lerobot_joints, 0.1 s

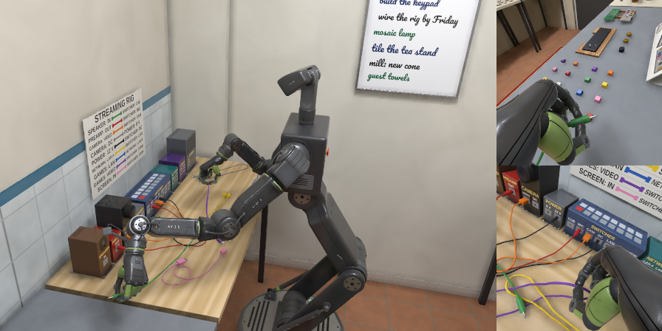R joints 25 13 -31 123 24 -94 42, 426 -17 937, -8 34 -94, 98 18 -2, 0, tips 18 36 106, 20 50 108, 6 45 64, -10 43 57, -22 42 51. L joints 43 32 19 53 -34 -84 109, 483 706 906, 36 35 -87, 71 -71 1, 0, tips 18 -34 106, 19 -54 108, 7 -45 63, -10 -43 56, -22 -41 51. Torso joints 442. Base. Camera -81 1621 1826, 18 -89 -42, -98 -21 4
{"right_j1.pos": 24.9, "right_j2.pos": 12.8, "right_j3.pos": -31.4, "right_j4.pos": 123.2, "right_j5.pos": 23.8, "right_j6.pos": -94.3, "right_j7.pos": 42.2, "right_grip.pos": 0, "right_thumb_x.pos": 18.1, "right_thumb_y.pos": 36.0, "right_thumb_z.pos": 106.4, "right_index_x.pos": 19.7, "right_index_y.pos": 49.6, "right_index_z.pos": 108.1, "right_middle_x.pos": 6.4, "right_middle_y.pos": 44.8, "right_middle_z.pos": 63.5, "right_ring_x.pos": -9.8, "right_ring_y.pos": 42.8, "right_ring_z.pos": 56.5, "right_little_x.pos": -21.9, "right_little_y.pos": 41.8, "right_little_z.pos": 51.0, "left_j1.pos": 43.3, "left_j2.pos": 31.7, "left_j3.pos": 18.5, "left_j4.pos": 52.7, "left_j5.pos": -33.5, "left_j6.pos": -84.3, "left_j7.pos": 108.9, "left_grip.pos": 0, "left_thumb_x.pos": 17.5, "left_thumb_y.pos": -34.3, "left_thumb_z.pos": 106.5, "left_index_x.pos": 19.0, "left_index_y.pos": -54.1, "left_index_z.pos": 108.3, "left_middle_x.pos": 6.7, "left_middle_y.pos": -45.2, "left_middle_z.pos": 62.7, "left_ring_x.pos": -10.3, "left_ring_y.pos": -42.9, "left_ring_z.pos": 56.1, "left_little_x.pos": -21.9, "left_little_y.pos": -41.4, "left_little_z.pos": 50.7, "t1.pos": 441.6, "forward.pos": 0.0, "left.pos": 0.0, "turn_left.pos": 0.0}

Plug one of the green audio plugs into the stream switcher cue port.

{"right_j1.pos": 24.9, "right_j2.pos": 12.8, "right_j3.pos": -31.4, "right_j4.pos": 123.2, "right_j5.pos": 23.8, "right_j6.pos": -94.3, "right_j7.pos": 42.2, "right_grip.pos": 0, "right_thumb_x.pos": 18.3, "right_thumb_y.pos": 40.4, "right_thumb_z.pos": 104.6, "right_index_x.pos": 20.4, "right_index_y.pos": 44.8, "right_index_z.pos": 105.2, "right_middle_x.pos": 6.4, "right_middle_y.pos": 44.8, "right_middle_z.pos": 63.7, "right_ring_x.pos": -9.8, "right_ring_y.pos": 42.8, "right_ring_z.pos": 56.6, "right_little_x.pos": -21.5, "right_little_y.pos": 41.8, "right_little_z.pos": 51.0, "left_j1.pos": 43.9, "left_j2.pos": 32.5, "left_j3.pos": 18.6, "left_j4.pos": 51.4, "left_j5.pos": -33.6, "left_j6.pos": -83.4, "left_j7.pos": 109.0, "left_grip.pos": 0, "left_thumb_x.pos": 19.7, "left_thumb_y.pos": -52.5, "left_thumb_z.pos": 96.2, "left_index_x.pos": 22.7, "left_index_y.pos": -35.3, "left_index_z.pos": 95.0, "left_middle_x.pos": 6.7, "left_middle_y.pos": -44.4, "left_middle_z.pos": 63.2, "left_ring_x.pos": -10.6, "left_ring_y.pos": -42.4, "left_ring_z.pos": 55.7, "left_little_x.pos": -21.5, "left_little_y.pos": -41.4, "left_little_z.pos": 50.7, "t1.pos": 441.6, "forward.pos": 0.1, "left.pos": 0.0, "turn_left.pos": 0.0}
